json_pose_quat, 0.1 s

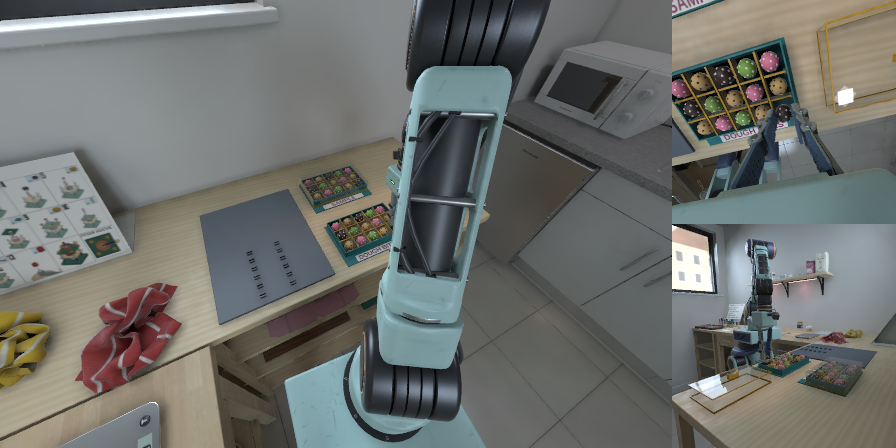R 410 -253 71, 0 -1 -100, 10 -99 1, 27. Base. Camera -7 108 626, 62 -23 -75, -35 -93 0
{"arm": {"position": [0.410, -0.253, 0.071], "rotation": [0.007, 0.999, 0.050, -0.001], "gripper": 0.027}, "base": [0.000, 0.000, 0.000]}

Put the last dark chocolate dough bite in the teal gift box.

{"arm": {"position": [0.410, -0.254, 0.056], "gripper": 0.026}}
